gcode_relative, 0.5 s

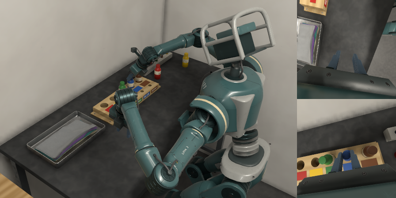R 586 -79 94, 54 -2 -84, -4 -100 1, 23. L 307 361 171, 17 -20 -96, -98 1 -18, 38. Base. Camera -274 1147 1031, 42 -69 -58, -84 -54 4

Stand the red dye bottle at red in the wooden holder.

T1 G91 G1 X0.1 Y0.2 Z1.3 A0.0 B0.0 C0.0 S47.9
